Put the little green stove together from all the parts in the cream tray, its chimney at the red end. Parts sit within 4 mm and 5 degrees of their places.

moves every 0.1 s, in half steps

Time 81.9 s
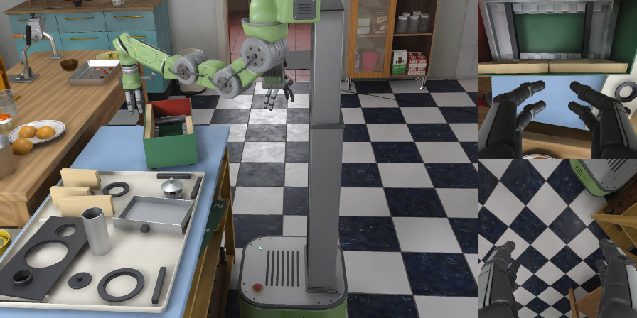C529 R538743823500600499424500435126t518426647i518574647m482574647r482426647e528682747 L389693706502600500510500400038t518527647i518473646m482473646r482527646e454640666

L439514390
L446514387500504502500
L453514384
L457514383500504502500
L461514382500504500500
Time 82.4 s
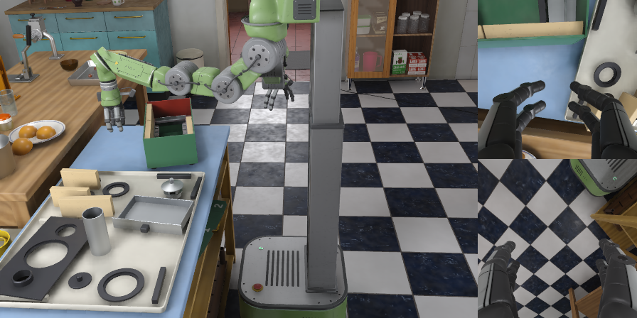C529 R538743823500600499424500435126t518426647i518574647m482574647r482426647e528682747 L376697677501600500506500400038t518527647i518473646m482473646r482527646e448643652

L466514379500504500500
L471512378
L477514378500504502500
L483514377
L488514376500504502500
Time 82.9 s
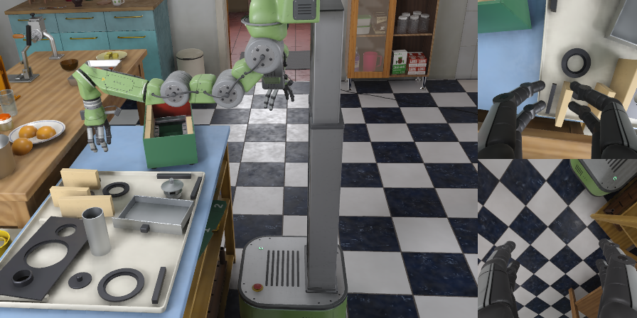C529 R538743823500600499424500435126t518426647i518574647m482574647r482426647e528682747 L369701646501600501503501400038t518527647i518473646m482473646r482527646e445647637

L492514375500504500500
L498514376500504500500
L502514375
L508514377498504501500
L511514381
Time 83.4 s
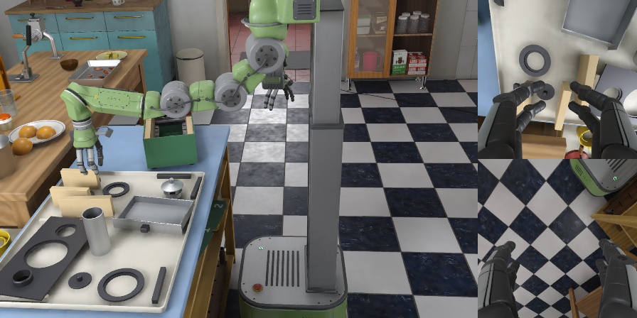C529 R538743823500600500424500435126t518426647i518574647m482574647r482426647e528682747 L368705614500600501499501400038t518527647i518473646m482473646r482527646e445650621

L517518389500504500500
L516524411
L513530443
L506528473
L504518491
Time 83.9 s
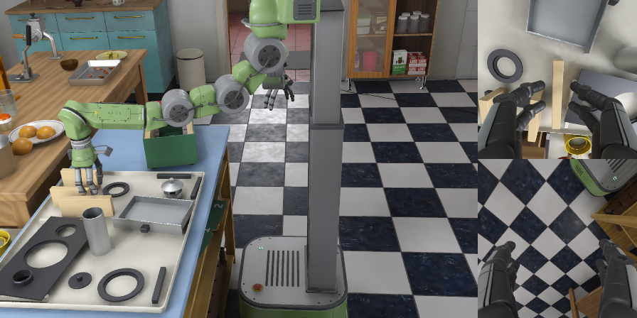C529 R538743823500600500424500435126t518426647i518574647m482574647r482426647e528682747 L371712598501600501498501400038t518527647i518473646m482473646r482527646e446653612

Re500498500 L502506499498500501500e500514502
Le500512502
hold
L502498500
hold
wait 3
